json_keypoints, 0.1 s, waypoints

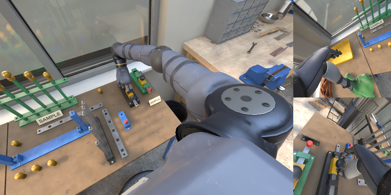R 547 -311 100, -1 0 -100, -88 48 1, 26, tips 16 28 124, 23 69 125, 7 68 125, -10 43 56, -22 42 51. L 380 479 345, 0 0 -100, -100 0 0, 96, tips 15 12 123, 21 -106 124, 4 -106 125, -13 -107 122, -28 -104 102. Base. Head -42 54. Camera 104 -49 706, 43 -39 -81, -68 -74 0
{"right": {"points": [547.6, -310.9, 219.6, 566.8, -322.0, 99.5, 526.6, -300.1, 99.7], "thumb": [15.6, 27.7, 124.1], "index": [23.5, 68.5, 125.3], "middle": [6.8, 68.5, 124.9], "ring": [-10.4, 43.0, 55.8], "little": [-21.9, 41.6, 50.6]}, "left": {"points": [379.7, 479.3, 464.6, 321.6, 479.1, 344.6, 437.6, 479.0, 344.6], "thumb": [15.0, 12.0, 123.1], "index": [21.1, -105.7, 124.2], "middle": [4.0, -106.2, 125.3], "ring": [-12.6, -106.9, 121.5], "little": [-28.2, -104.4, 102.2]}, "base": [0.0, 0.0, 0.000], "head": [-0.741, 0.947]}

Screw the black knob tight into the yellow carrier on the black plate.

{"right": {"points": [546.4, -311.0, 219.7, 553.4, -325.3, 99.8, 540.4, -296.6, 99.7], "thumb": [18.1, 49.9, 117.0], "index": [22.5, 57.4, 122.4], "middle": [6.5, 58.6, 121.6], "ring": [-10.2, 42.4, 56.0], "little": [-21.4, 41.2, 51.5]}, "left": {"points": [379.6, 478.5, 464.8, 321.6, 478.4, 344.8, 437.6, 478.4, 344.8]}, "base": [-0.2, 0.0, 0.000]}
